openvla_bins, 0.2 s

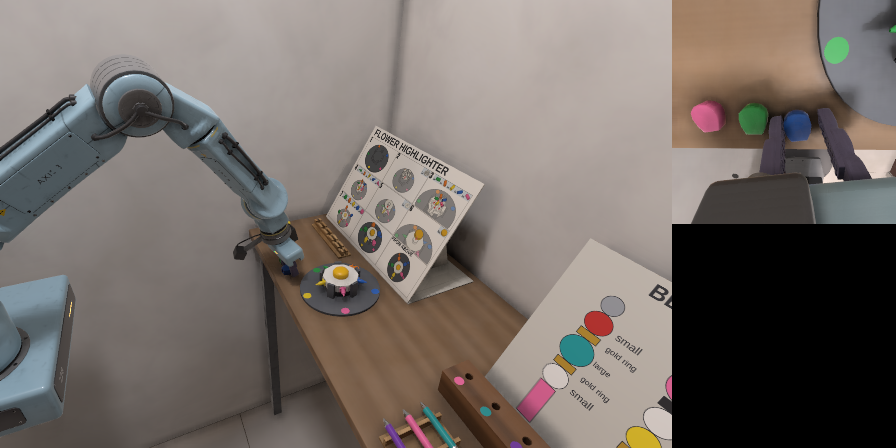R -121 96 969, 17 77 62, 59 43 -69, 32. Base. Camera 596, 3 -86 -51

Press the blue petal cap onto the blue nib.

128 129 128 128 128 128 67 128 128 128
